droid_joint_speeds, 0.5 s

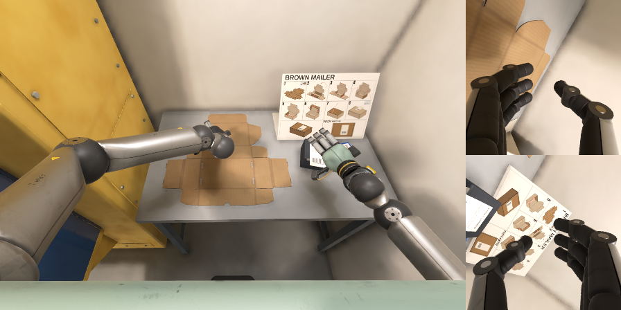R joints -16 43 -8 116 -2 -21 4, 586 -301 1083, 93 19 -31, 13 62 77, 29, tips 0 -24 145, 23 22 146, 0 22 146, -23 22 146. L joints 62 19 -93 79 -29 -70 -37, 700 83 994, 76 22 -61, 49 42 77, 28, tips 0 24 145, 23 -22 147, 0 -22 147, -23 -22 147. Torso joints 927. Base. Head 0 54. Camera 127 -2 1643, 58 0 -81, 0 -100 0

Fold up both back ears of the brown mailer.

[0.58, -0.30, -0.40, -0.29, -0.13, -0.73, -0.27, 0.77, 0.000, 0.000, 0.000, 0.000, 0.000, 0.000, 0.000, 0.000, 0.000, 0.000, 0.000, 0.000, -0.40, -0.03, 0.91, -0.17, -0.26, -0.12, 0.24, 0.77, 0.000, 0.000, 0.000, 0.000, 0.000, 0.000, 0.000, 0.000, 0.000, 0.000, 0.000, 0.000, 0.000, 0.000, 0.000, 0.000, 0.00, 0.00]
